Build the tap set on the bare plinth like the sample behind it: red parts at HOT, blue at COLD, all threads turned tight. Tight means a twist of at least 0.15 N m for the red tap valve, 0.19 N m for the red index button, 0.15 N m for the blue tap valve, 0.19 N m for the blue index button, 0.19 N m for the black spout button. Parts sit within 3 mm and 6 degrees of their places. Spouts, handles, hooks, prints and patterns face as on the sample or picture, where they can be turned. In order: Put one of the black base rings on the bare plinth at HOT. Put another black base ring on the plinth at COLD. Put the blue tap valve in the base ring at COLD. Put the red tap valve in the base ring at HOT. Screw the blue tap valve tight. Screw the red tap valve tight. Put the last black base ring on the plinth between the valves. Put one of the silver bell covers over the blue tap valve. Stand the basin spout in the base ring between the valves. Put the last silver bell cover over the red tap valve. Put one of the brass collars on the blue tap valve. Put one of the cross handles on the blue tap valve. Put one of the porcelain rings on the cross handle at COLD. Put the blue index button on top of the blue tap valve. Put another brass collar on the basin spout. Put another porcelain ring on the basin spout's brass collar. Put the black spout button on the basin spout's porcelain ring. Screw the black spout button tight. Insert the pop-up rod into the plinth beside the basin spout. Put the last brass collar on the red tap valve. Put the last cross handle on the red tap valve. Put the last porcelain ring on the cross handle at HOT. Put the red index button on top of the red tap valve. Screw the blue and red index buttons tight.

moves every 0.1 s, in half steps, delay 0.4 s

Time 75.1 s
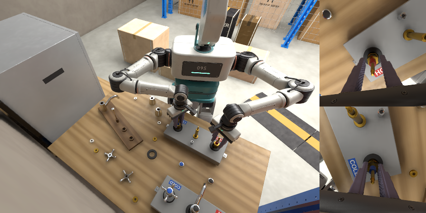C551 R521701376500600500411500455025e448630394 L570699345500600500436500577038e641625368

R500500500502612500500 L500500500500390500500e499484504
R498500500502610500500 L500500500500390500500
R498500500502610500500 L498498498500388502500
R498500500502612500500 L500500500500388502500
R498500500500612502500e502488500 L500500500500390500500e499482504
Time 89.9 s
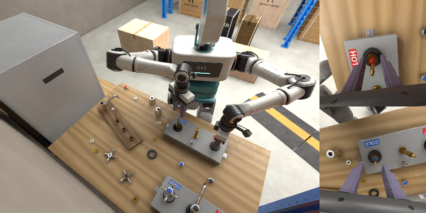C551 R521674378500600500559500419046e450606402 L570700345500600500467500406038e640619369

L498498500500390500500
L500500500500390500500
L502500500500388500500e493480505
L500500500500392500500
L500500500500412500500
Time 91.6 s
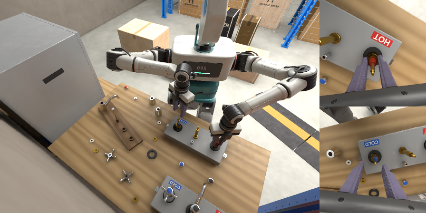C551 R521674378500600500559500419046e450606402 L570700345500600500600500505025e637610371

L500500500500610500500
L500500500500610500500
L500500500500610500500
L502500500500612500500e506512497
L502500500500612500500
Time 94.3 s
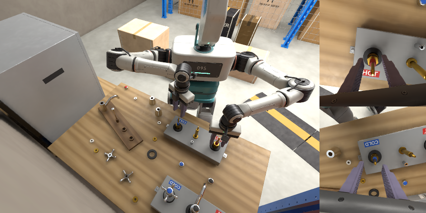C551 R521674378500600500559500419046e450606402 L570700345500600500403500526046e641624368

L500468500
L500440500
L500418498e497458510
L500408500
R500500500 L500410500
L500432500
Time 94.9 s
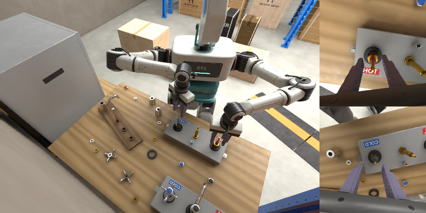C551 R521674378500600500559500419046e450606402 L570695345500600500404500527046e641623368

L500458500
L500482500
hold
hold
hold
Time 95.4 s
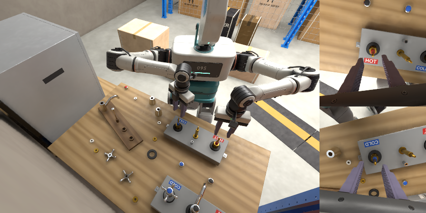C551 R521674378500600500559500419046e450606402 L570673345500600500404500527046e640612371

hold
B500500497
B499500488
B497500474
L498500500 B495500460
L496498501 B494500449
R498500500 B493500440
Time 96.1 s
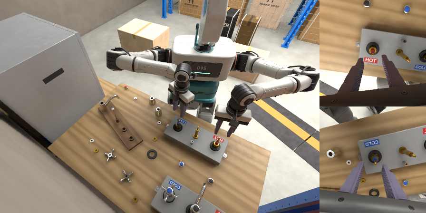C551 R520674379500600500558500418046e449606403 L569672345500600500404500528046e639612370

R498500500 B492501433
B491501428
B491501426
L498500501 B491500427
B492500430
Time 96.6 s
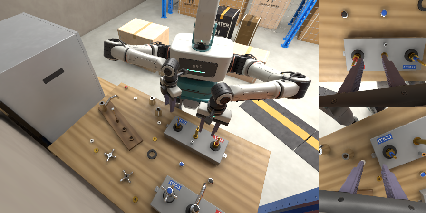C551 R507674389500600500543500410046e442606422 L549672347500600500410500544046e625612361

L500500500 B493501436
B494501445
B495500456
L502500499 B496500467
B497500480
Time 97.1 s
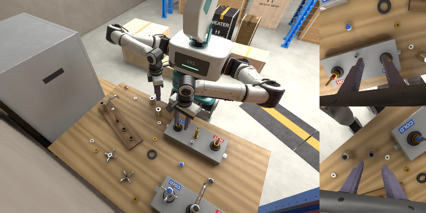C551 R490674412500600500515500401046e438606466 L517672360500600500427501568046e592612350

R502500499
R503500497 L503500497
hold
hold
hold
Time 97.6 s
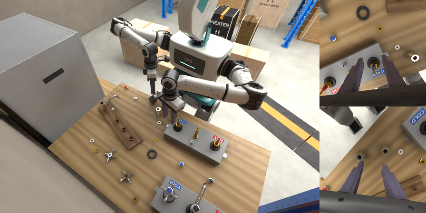C551 R486674421500600500504500400046e440606481 L508672366500600500435500576046e580612349

R498512507500502500522 L495508494500500500530
R496526514500506500500 L487520485
R491544524500516500500 L476536473
R488558532500528500500 L466550464
R488566535500534500500 L458562455
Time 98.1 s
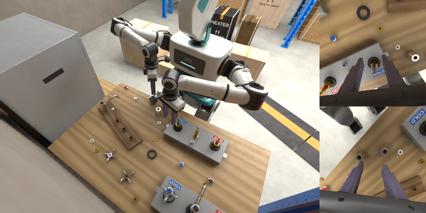C551 R486674421500600500504500400046e440606480 L508672366500600500435500576046e581612349

R488568535500534500500 L454566450
R489568533502532499500 L454568450
R491566529502528499500 L454568450
R493554519500516500500 L454570447
R497538508500506500500 L455570449
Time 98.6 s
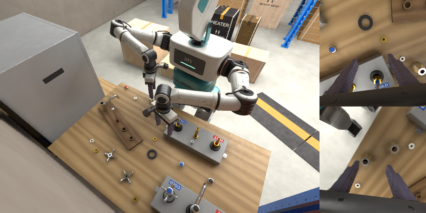C551 R483689429499600500482500402068e436611485 L500685357501600500435500576076e575618348

R500518503 L460568458
L468564467
R500500500 L480548477
L491532489
L496514495
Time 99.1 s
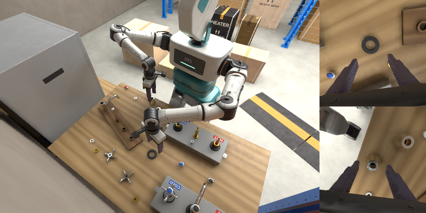C551 R482703434500600500465501406068e433619489 L487704343501600500435500576076e563630351

L499504498
hold
hold
R498512501 L497506500
R497528500e497508497 L494514500
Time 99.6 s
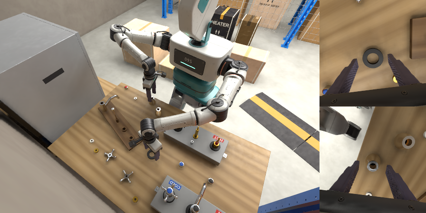C551 R482703434500600500466500406068e433619489 L484714339500600500435500576076e557637353

R497548500e496516490 L496518501
R498558501e497524484 L498516501500502500467
R501548502 L500510500500500500500
R500530500498500501468
R499514498
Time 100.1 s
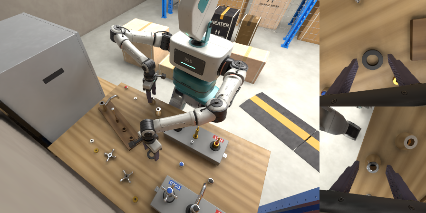C551 R481707434500600500466500406068e433620488 L483715339500600500435500576076e556638354

hold
hold
hold
hold
hold
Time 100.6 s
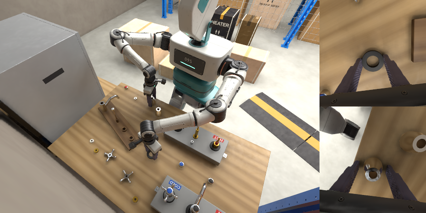C551 R481717434500600500466500406047e432625485 L483717339500600500435500576054e556639354

L502486499
L507470502
L526452509
L547440517501498502500e557456471
L567436522503494500500e572450469
L577440528502492499500
L584444530502490499500
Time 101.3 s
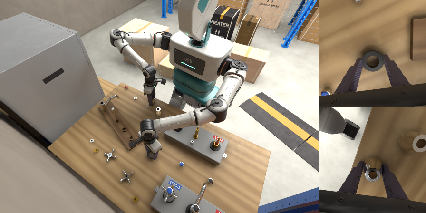C551 R481717434500600500466500406047e432625485 L484713339500600500435500576054e559635352

L584444530503490497500
L584444530503490497500
L584444530502490499500
L584444530502490499500
L586444529502490496500
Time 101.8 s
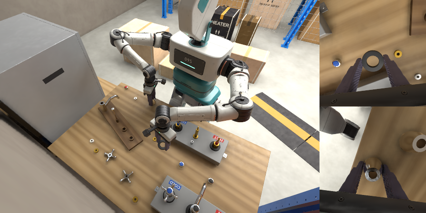C551 R481717434500600500466500406047e432625485 L504696346499600499430500571054e582624345

L587448530502490496500
L587454530502492499500e579486511
L584464530502494499500e576490514
L575480528
L551508519502498499500
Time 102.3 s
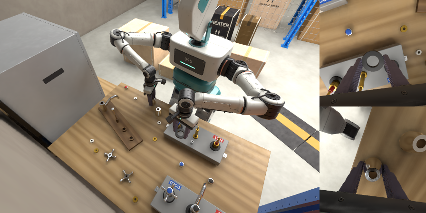C551 R481717434500600500466500406047e432625485 L524683353499600499424500565054e599619344

L529536509
L511554504
L503562500
L500564500
L500564500
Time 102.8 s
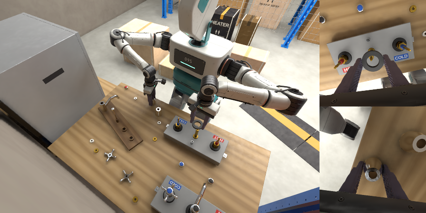C551 R481717434500600500466500406047e432625485 L544676360499600499421500562054e618619347

L500562500500500500500e497516497
L500560500e497514497
L500548500
L501536502
L500518500
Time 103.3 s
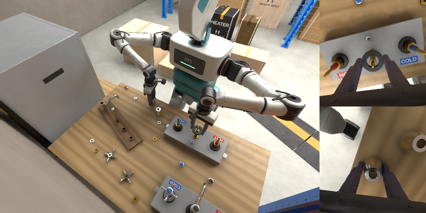C551 R481717434500600500466500406047e432625485 L546692360500600500421500561054e620626346

hold
hold
hold
L500502500
L500504500
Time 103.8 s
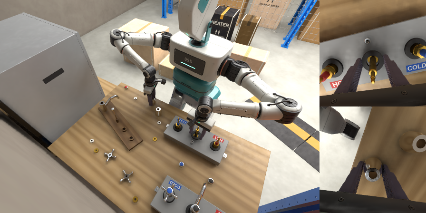C551 R481717434500600500466500406047e432625485 L546704360500600500421500562054e619629345

L499508498
L499510498
L500510500
L500510500
L500508500500498500522
hold
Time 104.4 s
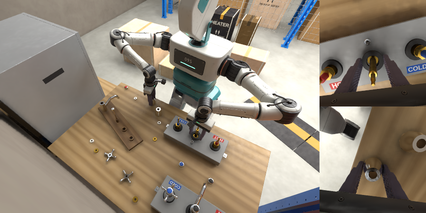C551 R481717434500600500466500406047e432625485 L546705360500600500421500561054e619629345

L501502502500500500500
hold
L500500500
hold
hold
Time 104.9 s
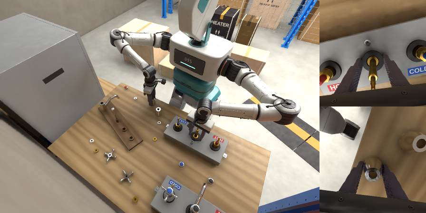C551 R481717434500600500466500406047e432625485 L546707360500600500421500561068e619630345

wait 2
R500486500 L500484500
R503468497 L500464500
R514448483 L500436500
R527434461500502500500 L500412500
R539434442 L500400500e502458509
R549442431500504500500 L502400499
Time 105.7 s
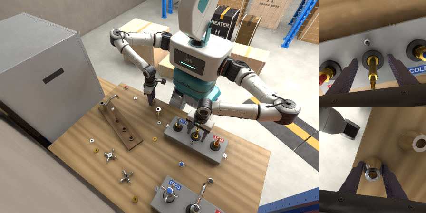C551 R481716434500600500466500406047e432624486 L545706360500600500421500561076e619630345

R552448426500504500500e539468420 L505422485
R554450421499504498500e546470422 L512452465
R555452420499504498500e549472428 L520488435
R554452421499506498500 L526518414
R554452421 L529546408
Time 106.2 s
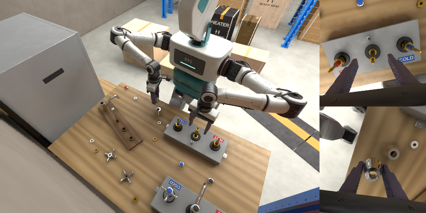C551 R491699420499600500464500407047e440614469 L546680360500600500421500561076e620620347

R554454421498504501500 L527564415
R554454421498506501500 L524572424
R554454421 L520570432
R551458424499504498500 L515552450
R547466430 L509534468
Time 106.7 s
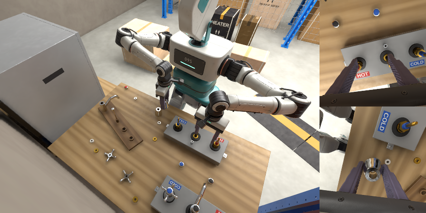C551 R506685399500600501460501408047e455608450 L552683340500600501421499561076e626626348

R535490448 L505516485
R522518467
R510544484
R503558495
R500564500
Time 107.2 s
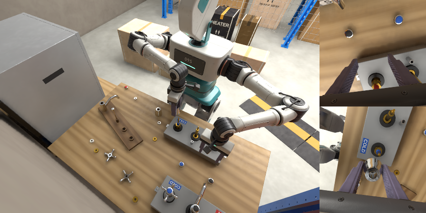C551 R518675380500600501457501410047e471606438 L556697327500600501421500561076e628631348

R498562501
R500550500
R500534500
R500518500
hold
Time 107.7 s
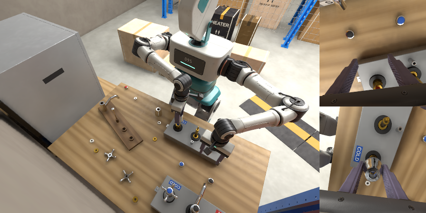C551 R521689376500600500457500410047e474614433 L556697326500600500421500561076e628631348

hold
hold
R497500500
R497502500
R497506500
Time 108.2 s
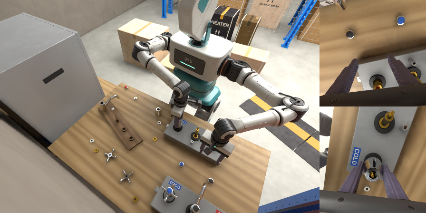C551 R521695376500600500457500410047e474616433 L556697326500600500421500561076e628631348

R500508500
R500510500
R500510500
R500510500
R500510500
R500510500
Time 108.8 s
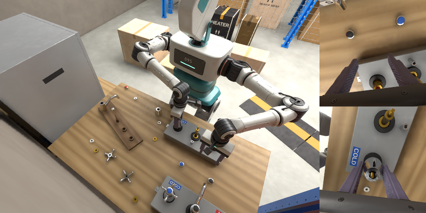C551 R521697376500600500457500410047e473617433 L556697326500600500421500561076e628631348

R500510500
R500510500
R500510500
R500510500
R500510500
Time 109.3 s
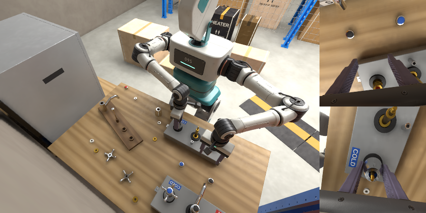C551 R521700376500600500457500410047e473618432 L556697326500600500421500561076e628631348

R500510500
R500510500
R500508500500500500521
hold
hold
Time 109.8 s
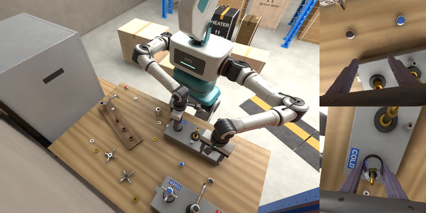C551 R521703376500600500457500410047e473620432 L556697326500600500421500561076e628631348

hold
hold
hold
hold
R500486500
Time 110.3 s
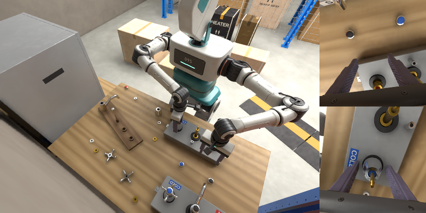C551 R521704376500600500457500410068e473620431 L556697326500600500421500561076e628631348

R500466500
R500436500
R500414500
R499408498
R495416497500500500486 L498498501500500500492
R476436484 L494490508
R452460470500496500500 L485480519
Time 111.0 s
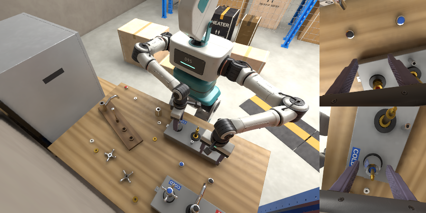C551 R521694376500600500457500410068e473614433 L556697326500600500421500561076e628631348

R428482460500490500500 L472462535500502500500e480478496
R408494458500486500500 L461446550500504500500
R394498470500480500500 L455438561500506500500
R391500484498474501500 L449438566500506500500
R392502498498470501500 L444448573502506499500
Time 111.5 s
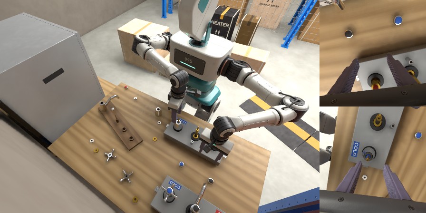C551 R514676371501600500459500409054e473610435 L554694329500600500421500561068e626628348

R393502511498468501500 L442462577502508499500e442462495
R393502527498468501500 L438480581501508502500
R399500540498468501500 L436492582501508502500
R404500552501468502500 L436500585502510499500
R408500559501468502500 L435502583501510502500
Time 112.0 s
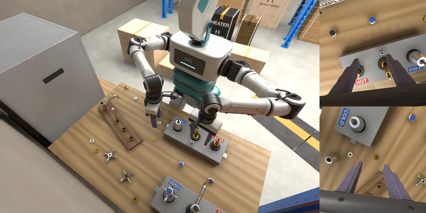C551 R485676366501600500480500402054e463614440 L540679347500600500424500565068e613619346

R409500560500468500500 L436504585501508502500e419478510
R409500560500468500500 L436504585501508502500e415480515
R411500562500468500500 L436512582500508500500e412484521
R411502562500468500500 L438522581501508502500
R409500560501470502500 L439532580501508502500
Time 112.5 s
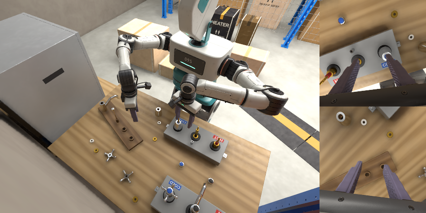C551 R458676379500600500511500401054e447616455 L523677370500600500430500572068e592613346

R408502559501470502500 L441542575501508502500
R408506559500468500500 L444552570501508502500
R409510560500468500500 L449560569501506502500e424520535
R411520559501474502500 L453564562501504502500
R414530557500480503500 L460562551
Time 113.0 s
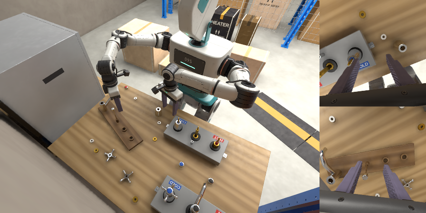C551 R436677394501600500537500407054e439618469 L508682390500600500435501576068e572612352

R423544549498484501500 L474552531500502500500
R435552541500490500500 L489536515
R459548526 L497516505
R481536511 L500506500
R494518505
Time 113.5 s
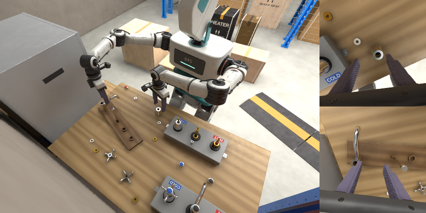C551 R410682412500600500560499420054e433624484 L493700408501600500439500579068e550620362

R498506501
L500498500
hold
hold
hold
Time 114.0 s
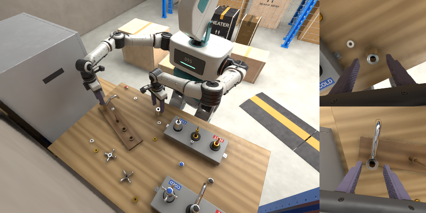C551 R402692417501600500563499422054e432628486 L493703409501600500439500580068e549621362

R502498499
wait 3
R499514498 L500514500
R497530500 L499530498
R497550500 L497548500
R498560501 L498558501
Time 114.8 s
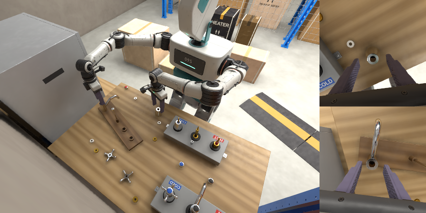C551 R402691417501600500563500422054e432628486 L493703409500600500439500580068e549621362

R498550501 L501550502
R500530500498498501470e498504501 L500530500500498503468
R500512500 L499512498500500503500
R500502500500500500500
hold
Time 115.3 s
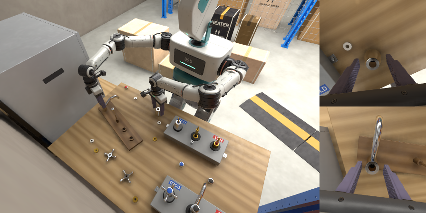C551 R401703417501600500563500422054e431633486 L492714410501600500439500580068e547627362

hold
hold
hold
hold
R502490499 L500490500
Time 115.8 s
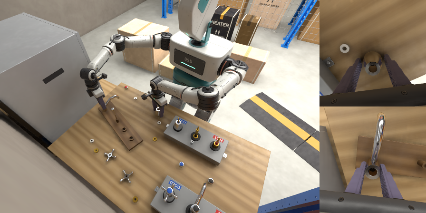C551 R401705417500600500563500422034e431633486 L492716409500600500439500580047e547628362

R502478499 L500474500
R500460500 L500450500
R501450502 L501428502e510458502
R501450502 L501414502e511454504
R500446500 L500408500e512454505
R500436500 L500406500e514454507
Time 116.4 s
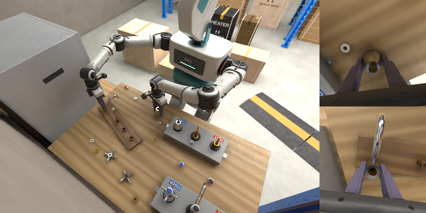C551 R401703417500600500563500422034e431631486 L492713409500600500439500580047e548625362

R500426500 L502406499e514454509
R501422502 L500412500
R502424499 L500424500
R502442499 L500446500
R500464500 L500466500
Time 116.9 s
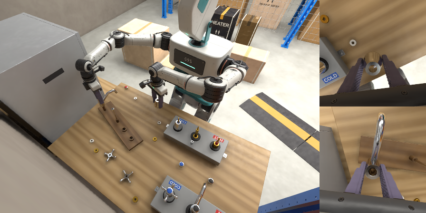C551 R401687417500600500563499422034e432625485 L492689409499600500439500580047e552613363

R500484500 L500484500
R500492500
hold
hold
hold
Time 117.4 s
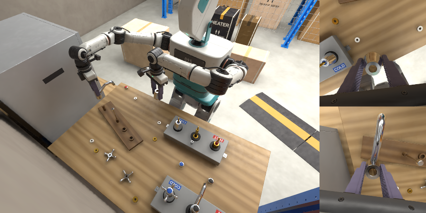C551 R401673417500600500563499422034e434619483 L492673409500600500439500580047e553607365

hold
R501500502
R500500503
hold
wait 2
B500500501
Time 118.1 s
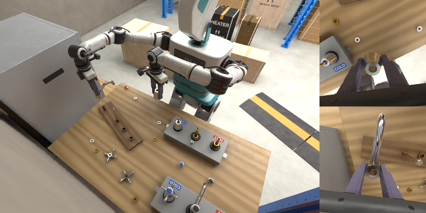C551 R401672417500600500563500422034e434619483 L492673409500600500439500580047e553607365

B502500509
B505500522
R502498496503500500500 B508500538
R503498495 B511501552
L503498498 B513501562
R503496498 B514501568
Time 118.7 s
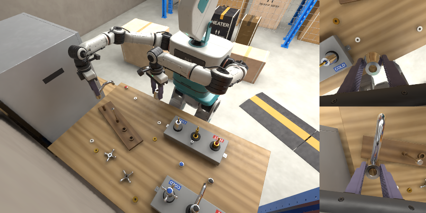C551 R401672415500600499564499423034e434620482 L493673409500600500439500579047e554607364

B515501570
B514501568
R500498500 B513501562
B511500552
B508500539
